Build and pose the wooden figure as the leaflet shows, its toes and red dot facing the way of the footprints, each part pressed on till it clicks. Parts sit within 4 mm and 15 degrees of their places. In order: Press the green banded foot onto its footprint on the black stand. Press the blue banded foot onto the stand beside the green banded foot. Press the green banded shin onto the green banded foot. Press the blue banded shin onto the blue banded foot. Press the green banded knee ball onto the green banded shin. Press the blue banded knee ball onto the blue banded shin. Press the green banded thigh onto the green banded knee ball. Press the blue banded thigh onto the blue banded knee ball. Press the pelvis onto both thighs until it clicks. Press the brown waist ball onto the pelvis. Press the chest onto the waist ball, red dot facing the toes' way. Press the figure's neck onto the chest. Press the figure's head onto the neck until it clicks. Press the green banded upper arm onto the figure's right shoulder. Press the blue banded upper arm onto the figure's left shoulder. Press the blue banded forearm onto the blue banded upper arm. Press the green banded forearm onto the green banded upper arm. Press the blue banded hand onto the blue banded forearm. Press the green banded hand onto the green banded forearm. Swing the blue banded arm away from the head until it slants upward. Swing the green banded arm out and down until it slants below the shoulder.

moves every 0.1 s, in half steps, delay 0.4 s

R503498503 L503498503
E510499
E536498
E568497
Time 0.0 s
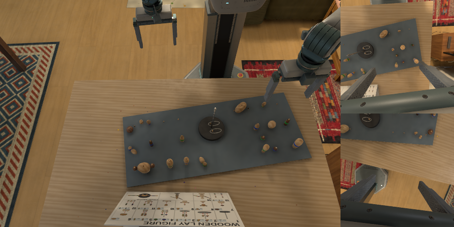C562 R481698437500600500400500494128e425628500 L594691363500600500600500506128e650639427

E593496
E599495
E582496
E551497
hold
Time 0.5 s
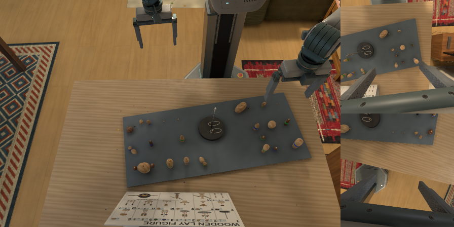C562 R482698437500600500400500494128e425628500 L594691363500600500600500506128e650639427

hold
hold
hold
hold
hold
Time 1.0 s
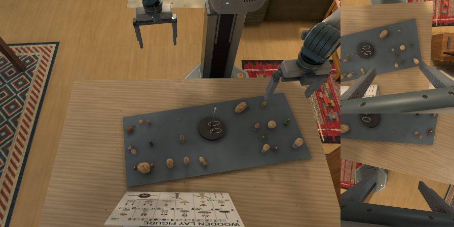C562 R482698437500600500400500494128e425628500 L594691363500600500600500506128e650639427

B500499500
B501493498
B503482496
B506471494
R490502500 B508461492
B509452489
B510445488
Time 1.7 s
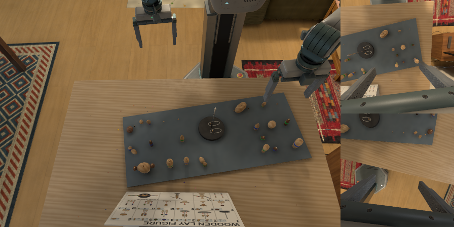C562 R480698437500600500400500494128e423628500 L593691363500600500600500506128e649639426

B511442487
B511440487
B510441486
B510443487
B509448488
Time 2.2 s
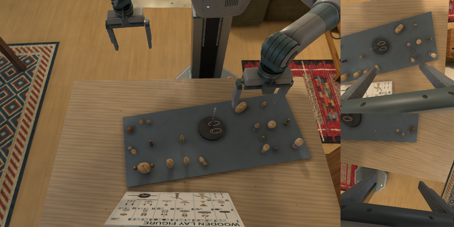C562 R452698435500600500400500498128e401628500 L562692356500600500600500502128e623639419

B508455490
B507464492
B505474494
B503486497
hold
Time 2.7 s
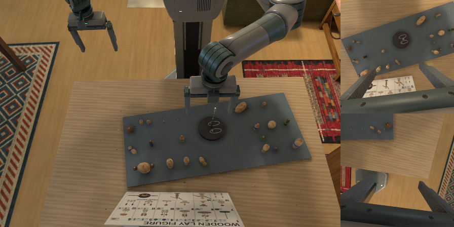C562 R417698434500600500400500503128e369628502 L523691351500600500600500497128e588639410

hold
hold
hold
hold
hold
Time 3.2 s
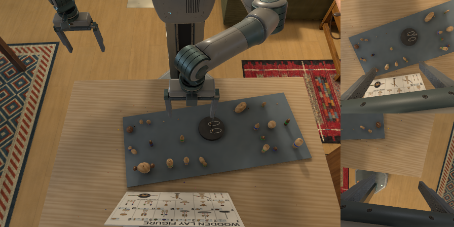C562 R407698434500600500400500504128e357627502 L512691349500600500600500496128e574639407

hold
hold
hold
hold
hold
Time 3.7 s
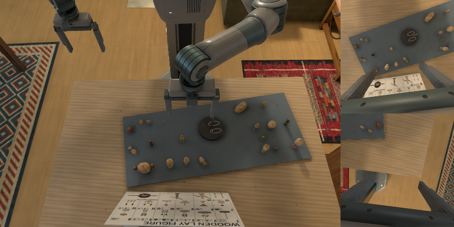C562 R407698434500600500400500504128e357628503 L511692349500600500600500496128e573639407

hold
hold
hold
R501496504
R499496506500502500500
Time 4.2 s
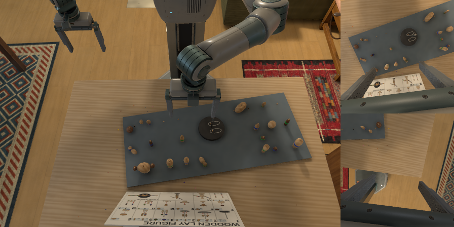C562 R407698434500600500400500504128e357628503 L512691349500600500600500496128e574639407

R495496507500504500500
R491498509498506500500e497504510
R489498509498508500500e496504514
R489496511498508498500e498504516
R488496513498508498500e496508516
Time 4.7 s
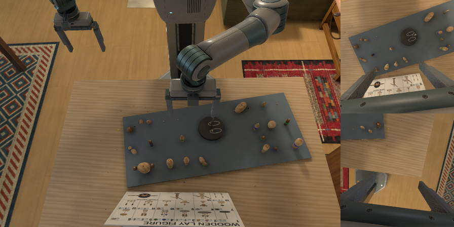C562 R407698434500600500400500505128e357628503 L512691349500600500600500496128e574639407

R486496514498510498500e495510520
R484498516498512498500e495512520 L504498503
R484498516500512498500e491516521
R482498518500512498500e491518521
R482498518498512498500e491520523
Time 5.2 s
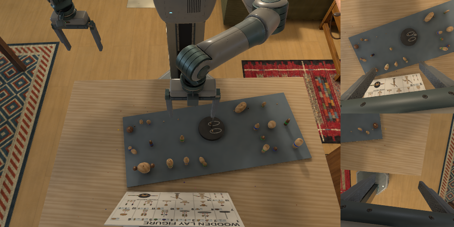C562 R404698436501600499400501510128e356630507 L512691349500600500600500496128e574639407

R484500518499514496500e490522527
R483502520499514496500e491524525
R485504520499514494500e491528525
R486504518499514494500e491530523
R487506519501514494500
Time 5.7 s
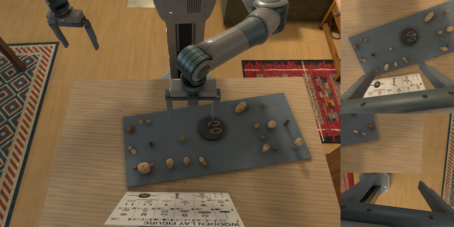C562 R400698439504600498402504519128e353635512 L512691349500600500600500496128e574639407

R487508519501514494500
R492510517501514494500
R494510515499514494500
R496510514501512492500e489542511
R498512512501512492500e487550506
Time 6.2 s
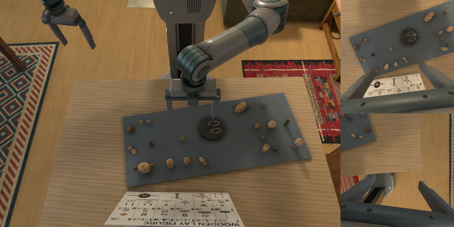C562 R396699442508600497405509529128e351641519 L512692349500600500600500496128e574639407

R501512510501510492500e488552498
R503514508501508492500e488554496
R505514507501508492500e491550491
R510514503501506492500e490556483
R512512502503506494500e491550477
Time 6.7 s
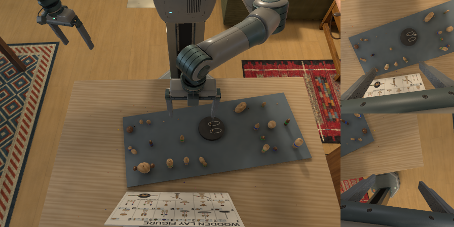C562 R395702445514599496409515538128e349650522 L512691349500600500600500496128e574639407

R516510498503504494500e489554472
R517508496503504494500e492548471
R519506494e492546469
R519506492503502496500e495538463
R519504492e493534461
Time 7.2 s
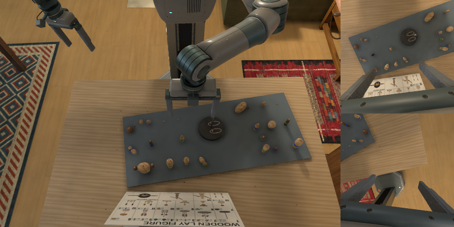C562 R396705445519598496412519543128e347660522 L512691349500600500600500496128e574639407

R521502491502502498500e498530457
R520500488502500500500
R522498489
R520496488502498502500
R520494488502498502500e502512452
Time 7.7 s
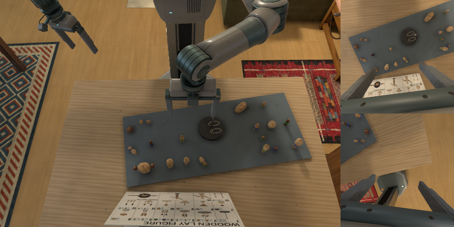C562 R399707443522597497413521545128e346668516 L512691349500600500600500496128e574639407

R518492488503498504500e502504454 Le494500499
R518490488e506498456
R518488488501500506500e506496456
R516482488501500508500e506488454 Le492502501
R516484488501498508500e506488456
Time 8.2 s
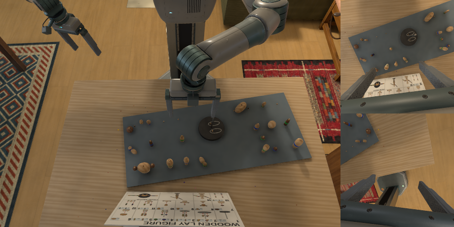C562 R403706440522598499413520545128e346673508 L512691349500600500600500496128e574639407

R511484491501498508500e507486461
R511484491501500508500e509482463
R509482493501500510500e506480467
R507482493501500510500e506478471
R507482495501500510500e508478469
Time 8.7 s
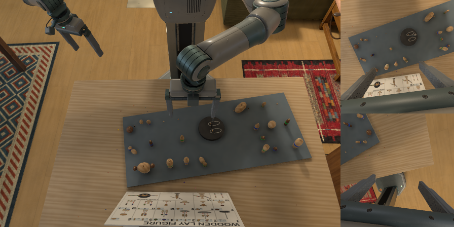C562 R406704437517599500412515544128e346671500 L512692349500600500600500496128e574639407

R507482495499500508500e507480475
R505482495499500508500e507480477
R503484496499502508500e507480481
R502484498499502508500e506480483
R502486498499502508500e506480485
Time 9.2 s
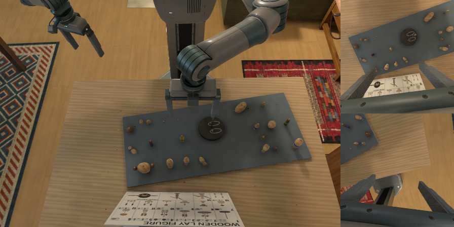C562 R407701435510599501411509544128e347667493 L512691349500600500600500496128e574639407

R502486498499500508500e506482485
R502486498499500508500e506482485
R502488500
R502490500499502504500
R502492502499502504500
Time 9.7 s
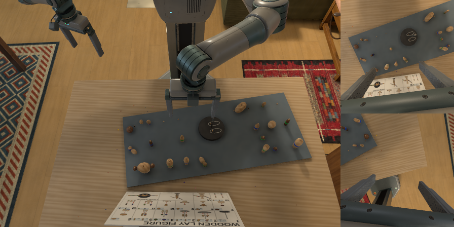C562 R407698434504600500411504545128e349663490 L512691349500600500600500496128e574638407

R502492502
hold
hold
hold
hold
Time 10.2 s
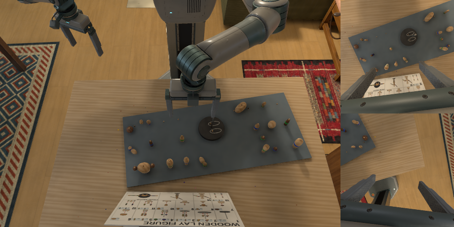C562 R407696434501600500411501546128e349660488 L512691349500600500600500496128e574638407

hold
hold
R505496505
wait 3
L504504501498494500460
L504510499498486500460
L507520495496474499460
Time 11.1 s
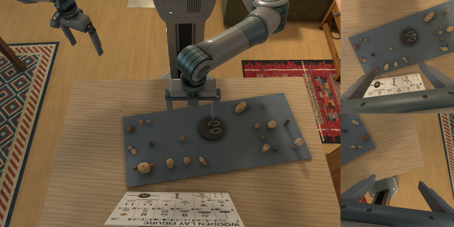C562 R408696434500600500411500546128e350660487 L512691349500600500600500496128e574638407

L509528493494464501460
L511538489492458501460
L514546488492456499470
L516556484492456499500
L514562482492456499500
L517570480492456497500
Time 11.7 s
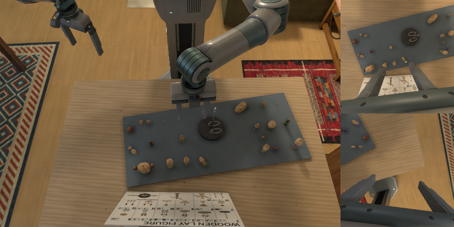C562 R408696434500600500411500546128e350660487 L513694348501600498600500509056e575639407

L517576478492454497500
L519580476492454497500
L519582476492454497500
L519584476493456495500
L521586475493456495500
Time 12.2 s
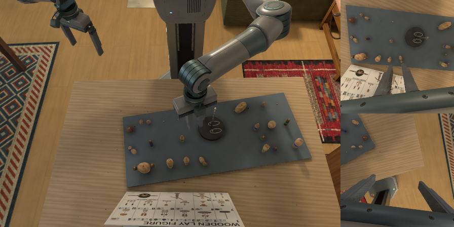C562 R408696434500600500411500546128e350660487 L515707344503600493592500540026e578644405

L519586474495456495500
L521584477495456495500
L519582476495454495500
L519578478495454493500
L519574480495456493500
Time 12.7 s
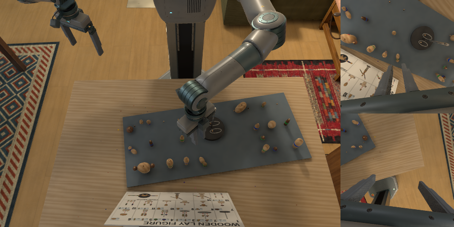C562 R408696434500600500411500546128e350660487 L519725338509599490573500568026e576653403

L518568484495456493500
L516562486495456493500
L514554488495456491500
L511548489497458492500
L511540493497462494500
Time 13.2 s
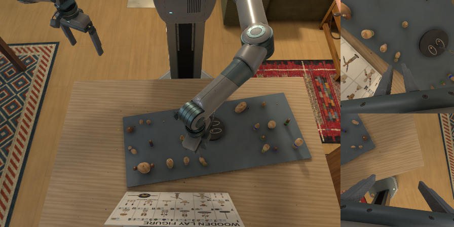C562 R408696434500600500411500546128e350660487 L523742333516598492547499588026e569664401

L508536497499470496500
L508530499499480496500
L506520503498490498500
L504508503
hold
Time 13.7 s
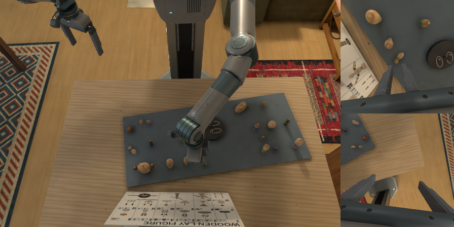C562 R408696434500600500411500546128e350660487 L525754330524597496517500599026e558674401

hold
hold
hold
L503498504
L505498507
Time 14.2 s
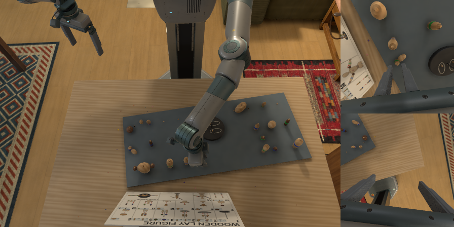C562 R408696434500600500411500546128e350660487 L526758329526597498508500600026e554678402

L505496507
hold
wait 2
L503512504500498500500
L504524503
L505534505
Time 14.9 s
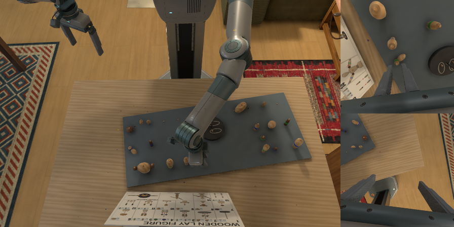C562 R408696434500600500411500546128e350660487 L526758329526597498508500600026e555677402

L504530503
L503522504
L501514504
hold
hold
hold
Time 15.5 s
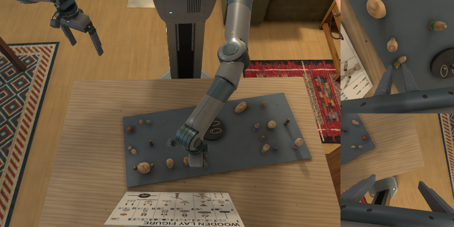C562 R408696434500600500411500546128e350660487 L526763329526597498507500600026e553681402

L503498504500500500474
hold
L503498504
hold
hold
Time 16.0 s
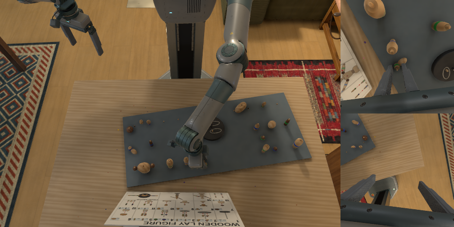C562 R408696434500600500411500546128e350660487 L526765329526597498507500600026e552682403

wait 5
R510508487500500500460 L505488505
R518520470500500500460 L505478507
R527538445500500500460e517494450 L503468506
R536548424500500502460e521494434 L499462510
R542558411500500500460e528496421 L489452521
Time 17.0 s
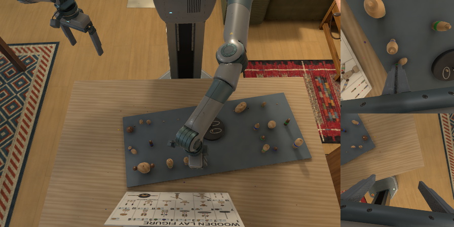C562 R408696434500600500411500546127e350660487 L526765329526597498507500600005e552682403

R545560405500500500478e533498414 L481440536
R547562401 L475430555500506500500
R547560401500500500500 L469426571502516500500
R547560401500500498500 L470436573502528502500
R545560399500500498500 L475452565502536502500
